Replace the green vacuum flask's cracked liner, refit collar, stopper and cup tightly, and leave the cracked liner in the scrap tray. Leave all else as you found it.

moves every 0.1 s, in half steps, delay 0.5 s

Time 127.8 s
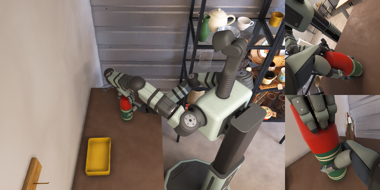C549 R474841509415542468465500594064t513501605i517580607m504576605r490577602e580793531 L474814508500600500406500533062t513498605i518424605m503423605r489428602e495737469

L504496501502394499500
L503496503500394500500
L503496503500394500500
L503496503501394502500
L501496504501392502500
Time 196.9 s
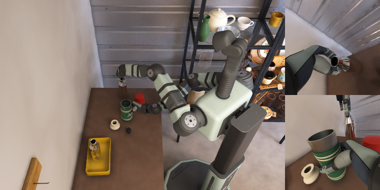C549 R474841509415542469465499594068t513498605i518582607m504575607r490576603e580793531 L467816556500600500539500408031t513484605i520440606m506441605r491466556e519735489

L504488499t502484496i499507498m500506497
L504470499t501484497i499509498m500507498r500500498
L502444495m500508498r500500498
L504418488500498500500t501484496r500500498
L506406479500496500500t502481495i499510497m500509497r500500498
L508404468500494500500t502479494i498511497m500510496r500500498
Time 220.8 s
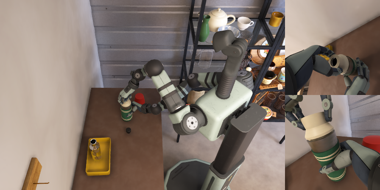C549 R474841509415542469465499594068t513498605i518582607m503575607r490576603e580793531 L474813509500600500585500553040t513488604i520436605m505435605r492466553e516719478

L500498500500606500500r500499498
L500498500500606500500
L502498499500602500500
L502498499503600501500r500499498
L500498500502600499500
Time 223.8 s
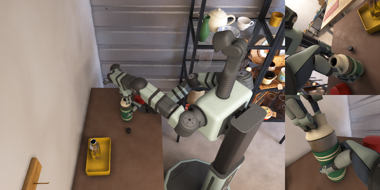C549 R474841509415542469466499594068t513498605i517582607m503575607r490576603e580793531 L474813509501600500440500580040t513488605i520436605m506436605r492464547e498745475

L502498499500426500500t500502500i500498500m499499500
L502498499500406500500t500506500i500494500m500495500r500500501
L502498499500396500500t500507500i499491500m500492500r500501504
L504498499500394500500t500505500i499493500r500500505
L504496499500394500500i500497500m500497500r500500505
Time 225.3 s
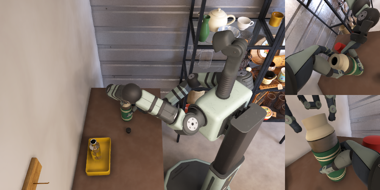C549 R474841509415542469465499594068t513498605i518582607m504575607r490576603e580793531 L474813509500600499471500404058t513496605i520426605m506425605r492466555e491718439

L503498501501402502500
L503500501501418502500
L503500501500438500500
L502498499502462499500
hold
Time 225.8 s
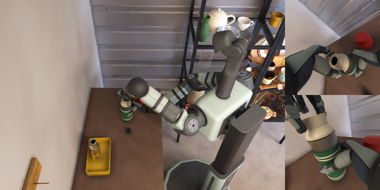C549 R474841509415542469465499594068t513498605i518582607m504575607r490576603e580793531 L474813508500600499564499423058t513495605i520426605m506425605r492466555e499710446

L501500497500496500500
L502500499
hold
hold
hold
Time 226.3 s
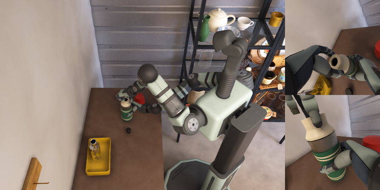C549 R474841509415542469465499594068t513498605i518582607m504575607r490576603e580793531 L474813509500600501592500462058t513495605i520426605m506425605r492466555e507709459

Lt500497500i500503500m500503500
Lt500495500i500505500m500505500
hold
Lt500496500i500505500m500505500
Lt499496500i500505500m500505500
Lt499496500i500505500m500505500
Lt500501500i500505500m500506500
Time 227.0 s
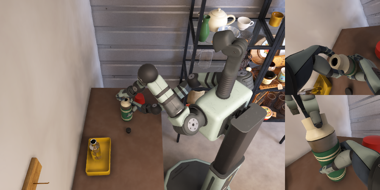C549 R474841509415542469465499594068t513498605i518582607m504575607r490576603e580793531 L474813509500600500593500463055t513494605i520427605m506427606r492466555e508709460

Li500501500m500506500
Lm500506500
Lt500492500i500503500m499502499
Lt501483498i499507499m499506498r500500498
Lt501476496i499511498m499510496
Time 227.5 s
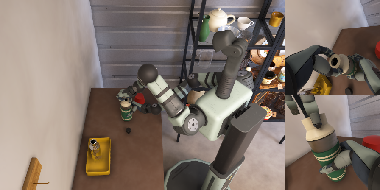C549 R474841509415542469465499594068t513498605i518582607m504575607r490576603e580793531 L474813509500600500593500463043t513490605i520434605m506434606r492466555e508709460

L502498499500510500500t501478496i499511498r500500497
L502498499500530500500t501478495i499513497m500512496
L502498499500552500500r500500498
L502498499500576500500r500500498
L502498499500592500500
L502498499501602502500r500500498
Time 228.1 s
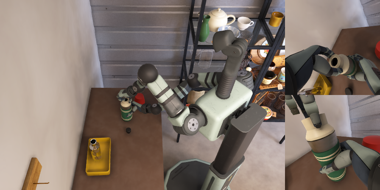C549 R474841509415542469465499594068t513498605i518582607m504575607r490576603e580793531 L474813509500600500592500460040t513489605i520436605m505437605r492466553e507709459

L503498501501606502500
L503498503500608500500r500499498
L503498501500610500500
L503498501500608500500
L504498501500608500500
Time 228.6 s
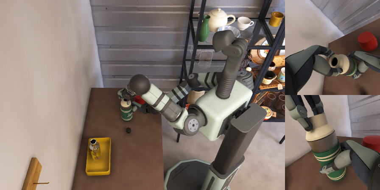C549 R474841509415542469465499594068t512498605i518582607m504575607r490576603e580793531 L474813509501600500550499413039t513488604i520436605m505438605r492466550e498710444

L504498501500608500500m500511497r500499499
L504498501500608500500
L504498499500606500500
L504498499500606500500
L504500499501606502500
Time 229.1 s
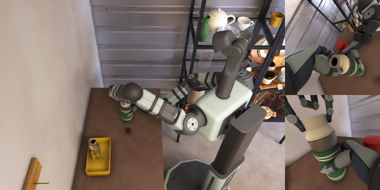C549 R474841509415542469465499594068t513498605i518582607m504575607r490576603e580793531 L474813509500600500452500412039t513489604i520436605m505438605r492465548e491719442

L506500498501608502500
L506500498500606500500
L506500498498600501500
L504500499499580503500t498478496r500499499
L504500499501556502500e525504531
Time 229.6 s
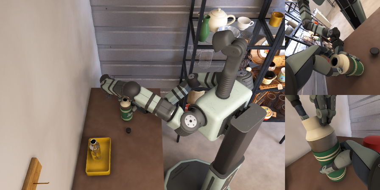C549 R474841509415542469465500594068t513498605i518582607m504575607r490576603e580793531 L474813509500600501400500507039t513488604i520436605m505437605r492465547e490738462

L503500497500530500500t494478495m501510497
hold
Lt492477495
hold
L504500501501504502500
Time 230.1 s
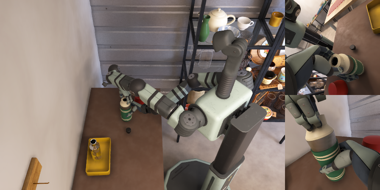C549 R474841509415542469466499594067t513498605i518580607m503575607r490575603e580793531 L474813509500600500434500575039t517489604i520436605m504438605r492464547e496746473

L504500501501516502500t492477495
L504500499500526500500
L504500499500528500500
L504500499501526502500t491477495
L504500499501516502500
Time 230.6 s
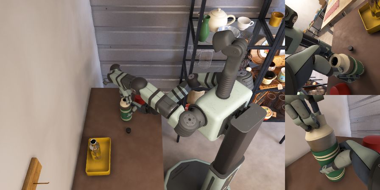C549 R474841509415542470466499594067t513498605i517580607m503575607r490575603e580793531 L474813509500600500440500580039t516489604i520436605m505438605r492464546e498745476

Ri501492502r500496500 Lt489477495
hold
hold
L504500499500502500500t493484497i500509499m501506498
L504500501500498500500t497495500i500502500m500502500
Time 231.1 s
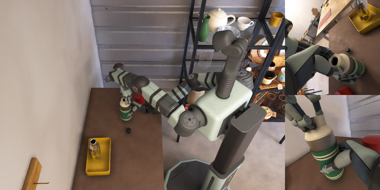C549 R474841509414542470467499594066t513498606i517580607m503575607r490575603e580793531 L474813509500600500456500590039t517489604i519436605m505438605r492464546e500745478

Lt500501500i500499500m500499500
L506500498500498500500
L504500499500496500500t501501500i499500500m500499500
L502496499500494500500t501501500m500499500
L503478497t501503500i500498500m500496500
L504458494500494500500t499506500i500493500m500491500r500501503e501468491
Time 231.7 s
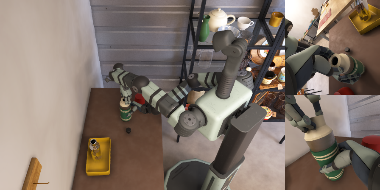C549 R474841509414542470466499594067t512498605i518580607m503575607r490575603e580793531 L474813509500600500455500589041t515490605i520434605m505438605r492464546e500745478

L508444474500484500500t498508500i500489500m500488500r500501504e504436480
L510444448500472500500t497507500i500491500m500489500r500501504e498424463
L513476426501458502500t497504500r500501505
L513518413500446500500t498501500r500501504
Rt500526501 L513552421499442498500r500501504
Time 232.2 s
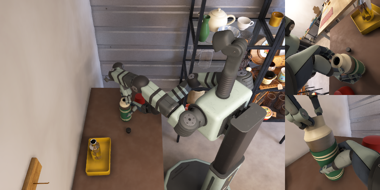C549 R474841509415542469466499594067t512498605i518580607m504575607r490575603e580793531 L475809509500600500451500587048t516493605i519431605m505433605r492464547e500741477

L512574437500442500500
L510584454498444501500
L507590466498442501500
L505588477500446500500
L505584484500450500500
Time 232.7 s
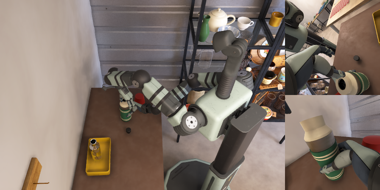C549 R474841509415542469465499594067t512498605i518580607m504575607r490575603e580793531 L477808490500600500419500559064t513499605i519422605m505422605r492466554e499726468

Rt501526501 L504570492500464500500
L503552497503480501500
L504536499503490501500
L504520499
L504510501
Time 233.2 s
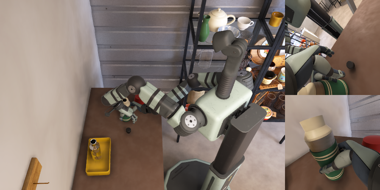C549 R474841509415542469465499594067t512498605i518580607m504575607r490575603e580793531 L478833481500600499401500511064t513499605i519422605m505422605r492466555e492736465

L504502501
L504500499
hold
Rt502526501i499492501
hold
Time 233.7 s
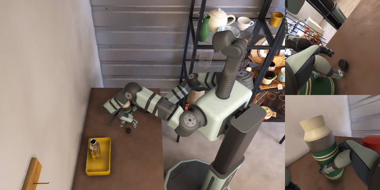C549 R474841509415542469465499594067t512498605i518580607m504575606r490575603e580793531 L478842481500600500400500500064t513499605i519422605m505422605r492466555e490742464

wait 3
L504498501
hold
hold
L504498499
hold
Li500502500m500502500
L501508497t500496500i500505500m500505500
L501520497t500492500
L501528497t500491500i500505500m500505500
L499528498t500497500i500505500m500505500
L502520499t499497500m500505500
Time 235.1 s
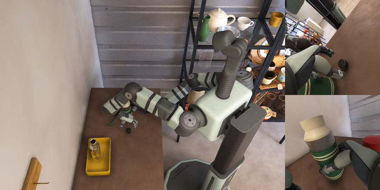C549 R474841509415542469465499594067t513498605i518580607m504575606r490575603e580793531 L479842481500600500400500501064t513499605i519422605m505422605r492466555e490742464

L504512499t500498500i500502500m500502500
L504506499t500490499i500504500m500504499r500500499
Lt500499500i500501500m501501500r500500501
Lt500496500i500503500m500503500r500501500
Lt500503500i501499500m500499500r500500501
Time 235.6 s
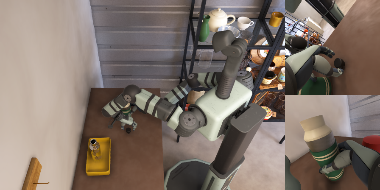C549 R474841509415542469465499594067t513498605i518580607m504575606r490574603e580793531 L478849480500600500400500501050t513492605i519430605m505430605r492466555e489748464

Lt500499500i501502500m500501500
Lt500496500i500505500m500504500
Li500505500
Lt500495500i500505500m500505500
Lt500495500i500505500m500505500
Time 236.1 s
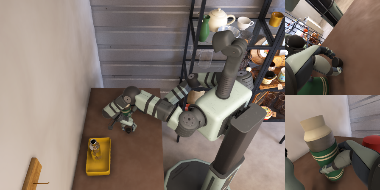C549 R474841509415542469465499594067t513498605i518580607m504575606r490574603e580793531 L478850480500600500400500501042t513487605i520433605m505433605r492466556e489749464

Li500505500m500505500
Lt500496500i500505500m500505500
Lt500499500i500501500m501500500
Lt501487496i499505498m500504498r500500499
Lt502475492i498511497m500510496r500500497
L503496501t503469487i498515495m499514494
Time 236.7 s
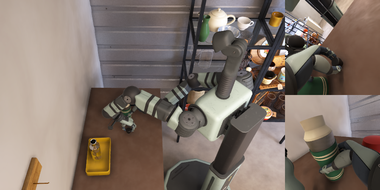C549 R474841509415542469465499594067t513498605i518580607m504575606r490574603e580793531 L478850480500600500400500501029t513481605i520440606m505440605r492466556e489749464

L503482501t503471489
L502466499500496500500i498517495m499515494r500500498
L504456501500488500500r500500498
Ri500493501r499497500 L504450501500480500500r500500498
L503448503500472500500
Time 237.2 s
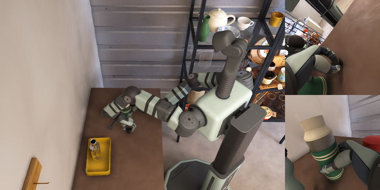C549 R474841509415542469465499594067t513498605i518580607m504575606r490574603e580793531 L478850480500600500400500501025t513478604i520441605m505441605r492466553e489749464

L501446504500466500500t503471488i498516495m500514495r500500498
L501446504499464498500
L502446506497464499500
L501446510500464500500r500499498
L502448512500466500500
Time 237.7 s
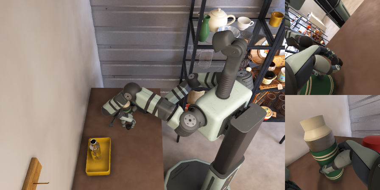C549 R474841509415542469465499594067t513498605i518580607m504575606r489574603e580793531 L478840481500600500401500489024t513479604i520442605m504442605r492466551e489741462

L503448514500466500500
L501448515500464500500e512458466
L500448519500464500500r500499499e512462466
L500450523500464500500
L500454525500464500500
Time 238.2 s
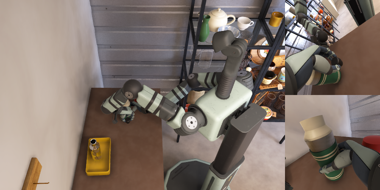C549 R474841509415542469465499594067t513498605i518580607m504575606r489574603e580793531 L478824483500600500412500453024t513478604i520442605m504442605r492465548e491725452

L499456528500464500500
L498458532500464500500
Rt500527501i499493501r501498500 L500462536500464500500
L498466539500464500500
L497472541500464500500
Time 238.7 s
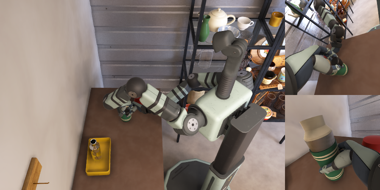C549 R474841509415542469465499594067t513498605i518580607m504575606r489574603e580793531 L477812488500600500430500428024t513478604i520442605m504442605r492464547e495715445

L498480543501466502500
L500486542501468502500
L498494539500476500500
L498502532500484500500
L500510519500492500500
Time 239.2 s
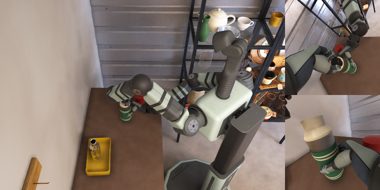C549 R474841509415542469465499594067t512498605i517580607m504575606r489575603e580793531 L476801499501600500462500407024t513478604i520442605m504442605r492464547e501707443

L502514506
L503510501
L502504499
hold
hold
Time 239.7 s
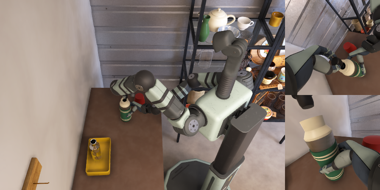C549 R474841509415542469465499594067t512498605i517580607m504575606r489575603e580793531 L475801508500600500482500402024t513478604i520442605m504442605r492464547e503706447

hold
L498508494
L495516491
L496524493
L499528498
Rt501527501i500494501r500496500 L503526501
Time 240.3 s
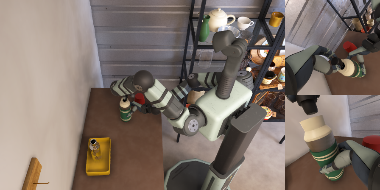C549 R474841509415542469465499594067t512498605i517580607m504575606r489575603e580793531 L474802509500600500482500402024t513478604i520442605m504442605r492464547e503707448

L504520499
L503524497
L501530497
L501528497
hold
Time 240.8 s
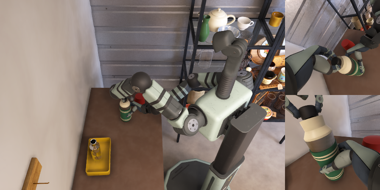C549 R474841509415542469465499594067t512498605i517580607m503575606r489575603e580793531 L473808508500600501481501402024t512479604i520442605m504442605r492464547e500711449

L503518497
L503508497
L503502497
L503498497
L503496497
L503496497
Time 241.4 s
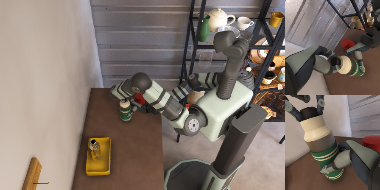C549 R474841509415542469465499594067t512498605i518580607m503575606r489575603e580793531 L473809508500600501481501402024t513479604i520443605m504443604r492464547e499712450

hold
L504496499
hold
hold
L504496499498498501500t501485496i499508498m500507498
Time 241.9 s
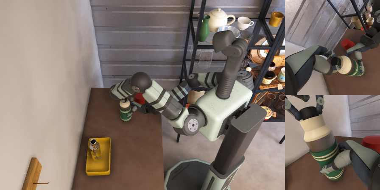C549 R474841509415542469465499594067t512498605i518580607m503575606r489575603e580793531 L473809508500600500482500402024t513479604i520442605m504442605r492464547e500711449

L504496499498494501500t500500499i500501500m500501500
L504496499500494500500t500501500i500499500m500499500
L504496499500494500500
L504498499500494500500t501500500i500499500m500500499
L502498499501496502500t500501500m500500499
L502498499501496502500t500505500i500496500m500496500
L502496499500494500500t500508500i499491499m501491500r500501504
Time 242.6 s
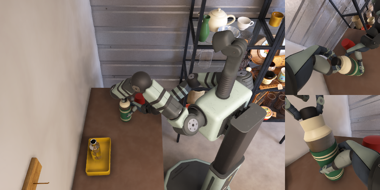C549 R474841509415542469465499594067t512498605i518580607m503575606r489575603e580793531 L473808508500600500485500401027t512480604i521441605m504441605r492464547e500710449

L502482499500494500500t500511501i499487500m501487500
L506468504500494500500t500511501i499488500m501488500r500501504
L520468521500484500500t500511500i500490500m501489500r500501505
L533476542500470500500t500511500i500491500m500490500
L542490555498456501500t500512500i500490500m500490500
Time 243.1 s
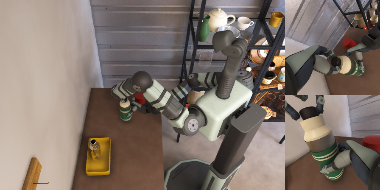C549 R474841509415542469465499594067t512498605i518580607m503575606r489575603e580793531 L473808507500600500489500401033t512483604i521438605m504437605r492464547e501709449

L546504560498448501500t500512499i500489499m500489500r500500502
L546514560500444500500t501509499
Rt501527501r501498500 L543522559500440500500
L540530556501442502500
L540538554501442502500
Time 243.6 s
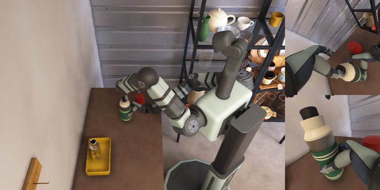C549 R474841509415542469465499594067t513498605i518580607m503575606r489575603e580793531 L479802515500600500513500401071t512501605i520418606m505418605r492466554e510703453

L537546547500440500500t500501500
Rr500497500 L530552538502442499500e519556563
L522556528502444499500e492564551
L513556519500448500500e486568545
L508550510501462502500e485564537
